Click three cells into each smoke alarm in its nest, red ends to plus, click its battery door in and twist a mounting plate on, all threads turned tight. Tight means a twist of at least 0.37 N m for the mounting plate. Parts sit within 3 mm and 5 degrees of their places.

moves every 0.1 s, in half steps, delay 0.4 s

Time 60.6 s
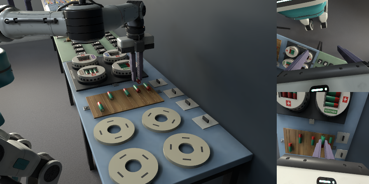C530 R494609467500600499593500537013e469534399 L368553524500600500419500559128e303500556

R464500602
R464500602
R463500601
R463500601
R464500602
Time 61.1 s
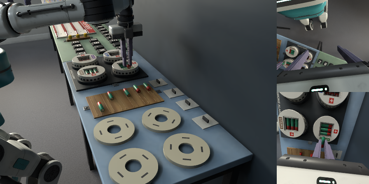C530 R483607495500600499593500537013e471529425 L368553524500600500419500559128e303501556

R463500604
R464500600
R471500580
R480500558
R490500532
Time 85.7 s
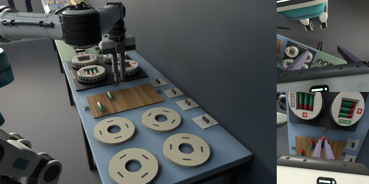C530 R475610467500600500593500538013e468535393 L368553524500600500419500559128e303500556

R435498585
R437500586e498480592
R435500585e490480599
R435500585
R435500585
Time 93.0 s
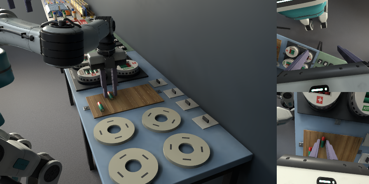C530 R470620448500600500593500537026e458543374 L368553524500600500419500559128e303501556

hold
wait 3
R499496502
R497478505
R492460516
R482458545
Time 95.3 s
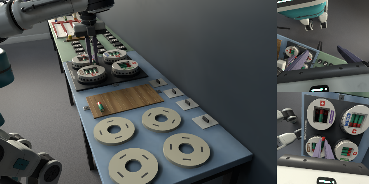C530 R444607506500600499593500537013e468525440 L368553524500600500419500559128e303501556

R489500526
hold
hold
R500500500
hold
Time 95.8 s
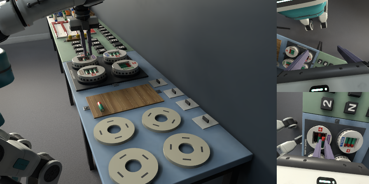C530 R435607526500600500593500538013e460526457 L368553524500600500419500559128e303501556

R500506500
R501518498
R503522499500498500500
R503516499
R501508498500500500510
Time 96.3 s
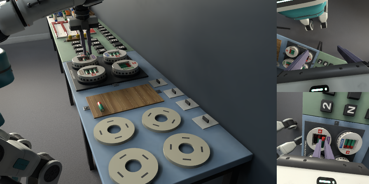C530 R435607526500600500593500538013e461526457 L368553524500600500419500559128e303501556

R498502499500500500506
R500500500
hold
R498498499
R495496497
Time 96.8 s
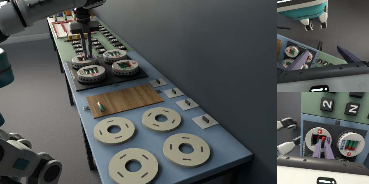C530 R436611526500600500592500538013e461528457 L368553524500600500419500559128e303501556

R494496499500500500481
hold
hold
hold
R500504500
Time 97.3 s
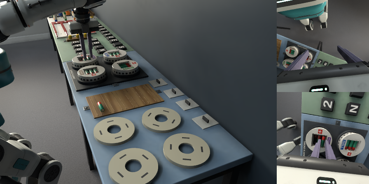C530 R435611526500600500592500538000e461528457 L368553524500600500419500559128e303501556

R500510500
R501514498
R500514500
R500518500
R500522500
R501524498
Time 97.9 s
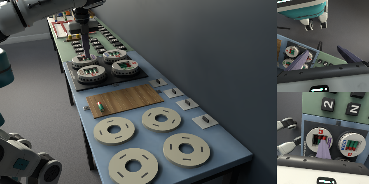C530 R435611526500600500592500538000e461528457 L368552523500600500419500559128e303501556

hold
hold
R501492498
R503472490
R512466461
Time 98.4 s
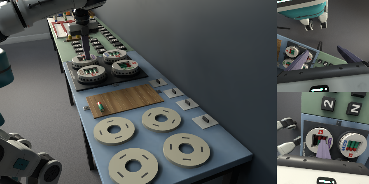C530 R435613526501600501592499538000e461529457 L368553523500600500419500559128e303501556

R521476422500500500526
R528490403e535486407
R531498397e530492399
R529500396
R529502396
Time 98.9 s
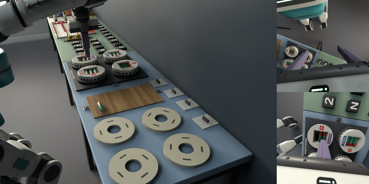C530 R437607517501600500592499539000e465526448 L368553524500600500419500559128e302501556

R531500397
R530500395
R530502395
R530502395
R531504397
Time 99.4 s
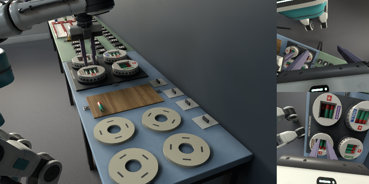C530 R446607488500600501592499539026e471527418 L368553524500600500419500559128e302501556

R531510397
R531516397
R531518397
R531520397
R529520401e421552418
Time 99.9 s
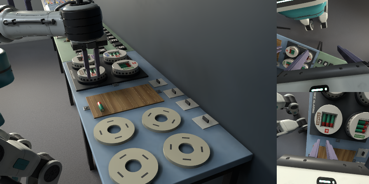C530 R454608460500600501592499539026e464538385 L368553524500600500419500559128e302501556

R524518417e431544440
R517514440e450526463
R510506468e475510483
hold
R501500498
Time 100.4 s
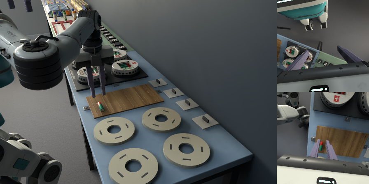C530 R462613433500600501592500539026e444552360 L368553523500600500419500559128e302501556

hold
R500504500
R500520500
R503536499500502500500
R503530499
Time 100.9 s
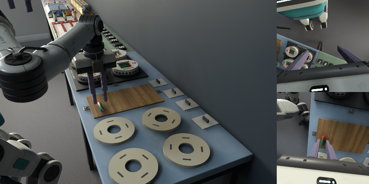C530 R463614429500600500592500539026e440553357 L368553524500600500419500559128e303501556

R500514500
hold
hold
R500500500500500500474
hold
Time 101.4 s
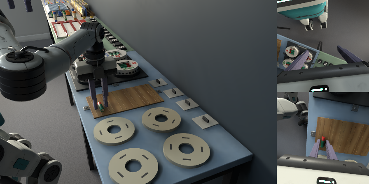C530 R463620429500600500593500538026e440552357 L368553524500600500419500559128e303501556

hold
hold
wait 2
R499496502
R498478508
R493460519
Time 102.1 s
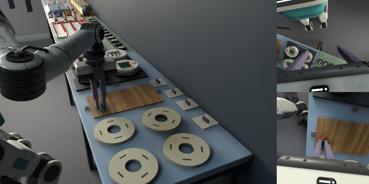C530 R463620429500600500593500538013e440552357 L368553524500600500419500559128e303501556

R482462550
R468472581
R464478595
R463480597
R461482596
R461482596e554446605
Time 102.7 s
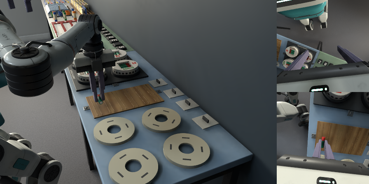C530 R460613437501600500593499538013e450547365 L368552523500600500419500559128e303501556

R462486598e545446608
R464490600e532450617
R462496598e522460616
R462498598e511470614
R462500598e502474610
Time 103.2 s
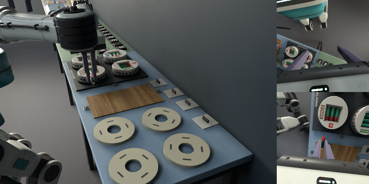C530 R450608463501600499593500538013e468533394 L368553524500600500419500559128e303500556

R464500600
R462500598
R462500598
R463502597
R467500594
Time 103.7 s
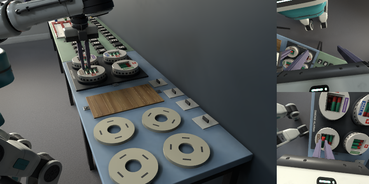C530 R439607491500600499593500538013e470524428 L368553524500600500419500559128e303501556

R472500579
R478500557
R490500529
hold
hold
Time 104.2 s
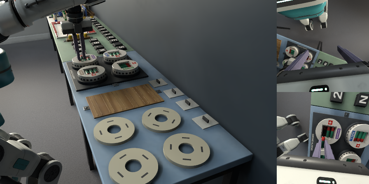C530 R429607517500600499593500538013e462524454 L368553524500600500419500559128e303501556

hold
R503512499
R503524499e501506503
R501522498e501506503
R500510500500500500510e500502500
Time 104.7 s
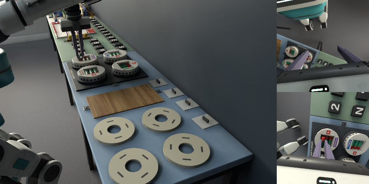C530 R427607522500600500593500538013e460525457 L368553523500600500419500559128e303501556

R500504500500500500506
R500500500
hold
R500498500
R503496502
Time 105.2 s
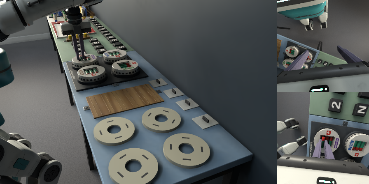C530 R427611522500600500593500538013e460526457 L368553524500600500419500559128e303501556

R505496503500500500481
R503498502
hold
hold
hold
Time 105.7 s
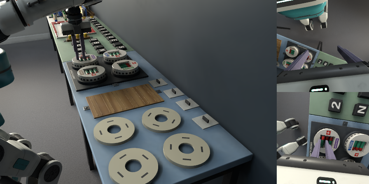C530 R427611522500600500593500538008e460526457 L368553524500600500419500559128e303501556

R500506500
R500512500
R500514500
R500516500
R502520501
R502524501
hold
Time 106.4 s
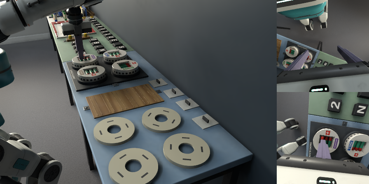C530 R428612523500600500593500538000e460526457 L368552523500600500419500559128e303501556

hold
R501494498
R507474497502502501500
R529466487506514501500
R550474474508526502540
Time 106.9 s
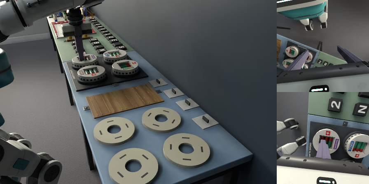C530 R428613523500600500593500538000e460527458 L368553523500600500419500559128e303501556

R564490466508532502540
R569498467508534502540
R571500468511536502534e523500427
R569500467509536501500
R570500465509534501500
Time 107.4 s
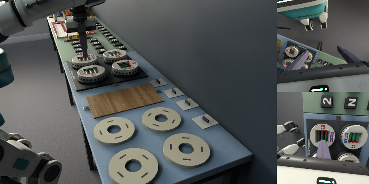C530 R437607518499600505598500522008e465525446 L368553523500600500419500559128e302501556

R572500466510534499500
R572500466508536498500
R572500466508534498500
R572500466509534496500
R570500465509536496500e499506443
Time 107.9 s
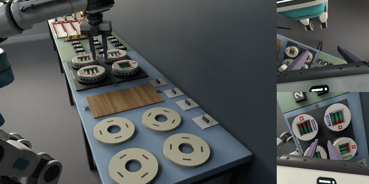C530 R457607508501599515599501488042e470527426 L368553524500600500419500559128e302501556

R572498466508536495500e497504454
R574498465509534493500e495508453
R573500464509534493500
R571500463508534495500
R573498464507534492500
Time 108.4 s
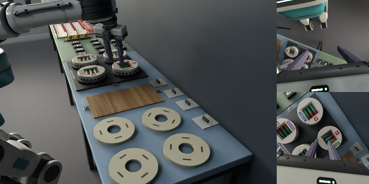C530 R479607498511597522588500453042e471530410 L368553524500600500419500559128e302501556

R574500463507536492500
R574506463507536492500
R574512463505534491500
R574522463505534491500e497504489
R571526463505534491500
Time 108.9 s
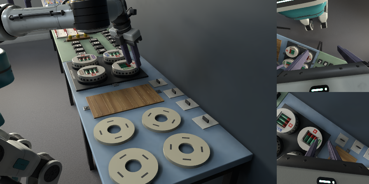C530 R497607489523594523570500428042e469533400 L368553524500600500419500559128e302501556

R558524469504528493500
R542522476503520495500
R522512487500510496500
hold
R499498502
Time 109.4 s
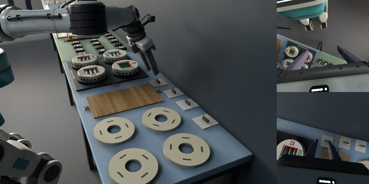C530 R516612479536591519544501410042e469535397 L368553524500600500419500559128e303501556

R499498502500500500500
hold
hold
hold
R499500502
hold
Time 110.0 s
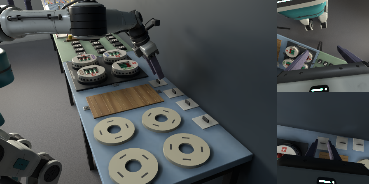C530 R519614478539591517540500408042e469536397 L368553524500600500419500559128e303501556

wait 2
R500524496500502500500
R501544494
R500536496
R500514500
hold
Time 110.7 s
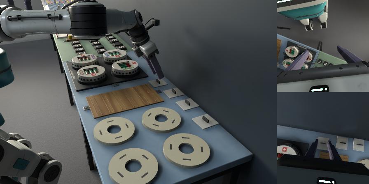C530 R519616477539591517540500408042e469536397 L368553524500600500419500559128e303501556

hold
R500500500500500500460
R500500500500500500460
R500500500500500500460
hold
R500500500500500500473
hold
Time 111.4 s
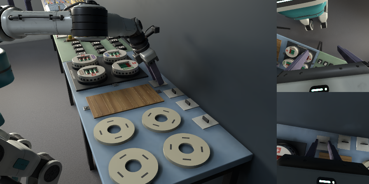C530 R519621477539591517540500408042e469537398 L368553524500600500419500559128e303501556

R500496500
R500478500
R498458503
R482448522
R464448544
R450458564e508472545
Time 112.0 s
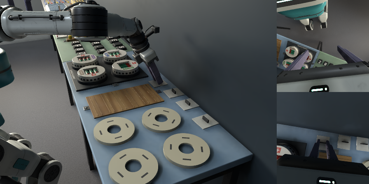C530 R519620477539591517540500408027e469537397 L368553524500600500419500559128e303501556

R441472572
R438484577
R437494579
R437498579
R437500579e497482582
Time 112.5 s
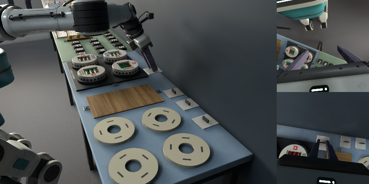C530 R510607488539591517539500408027e470531406 L368553524500600500419500559128e303501556

R436500580502502501500
R436498580
R437500579
R437500579
R437500579
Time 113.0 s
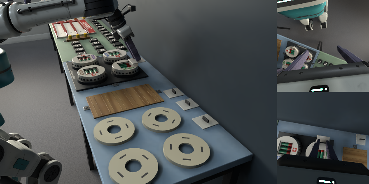C530 R493606509539591516539500408027e470527428 L368552523500600500419500559128e303500556

R439500575
R449500563e469498568
R463500546e475494546
R481498524
hold
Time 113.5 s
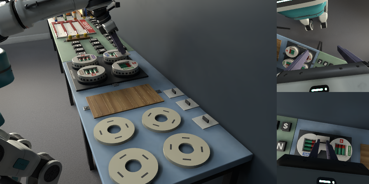C530 R475606531539591516538500408027e464527451 L368553524500600500419500559128e303501556

hold
hold
hold
hold
R500514500
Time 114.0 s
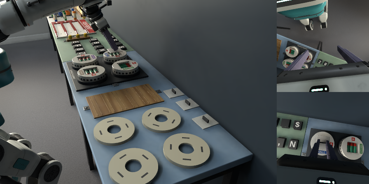C530 R468605539539591517538500408027e460527457 L368553524500600500419500559128e303501556

R498526499
R498524499
R500516500
R502516501
R504520500
R504526500
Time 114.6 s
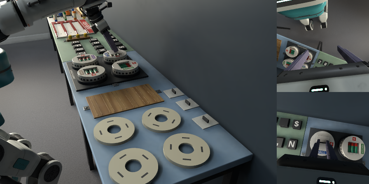C530 R468609539539591516539500408027e460529458 L368553524500600500419500559128e303501556

R504530500
R504530500
hold
hold
R503514499
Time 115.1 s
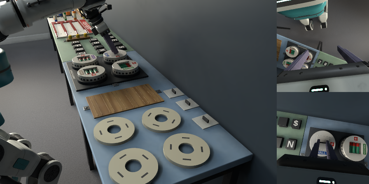C530 R468610539540590517539501408027e460529458 L368552523500600500419500559128e303500556

R500504500499500502510
R498500499499500502507
hold
hold
hold
hold
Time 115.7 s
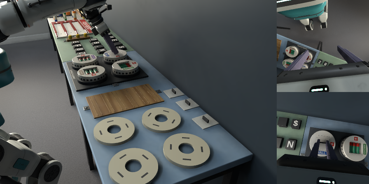C530 R468610540540590517538500408027e460529458 L368553524500600500419500559128e303501556

R500496500
R504476498
R510458487
R532468458
R555490428500500500508
R568502413
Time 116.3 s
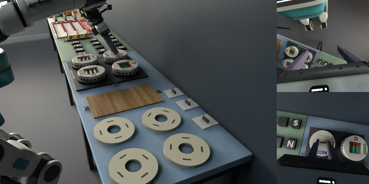C530 R468609539539591517539500408034e461528458 L368553524500600500419500559128e303501556

R569504411e528498410
R568506413
R567506412498502499500
R567506412
R568506413
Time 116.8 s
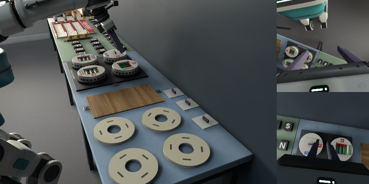C530 R481604523539591517539501408035e469526437 L369553523500600500419500559128e302501556

R568506413
R567508412e494514417
R568510413e490514424
R568514413500502500500e487518429
R567518412
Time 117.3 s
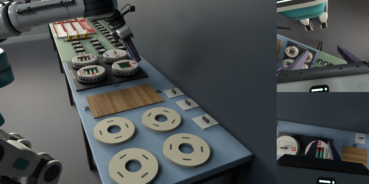C530 R500606499539590516538500407042e471531412 L368553524500600500419500559128e302501556

R567518412
R567520414
R565520418
R554516430
R538512448
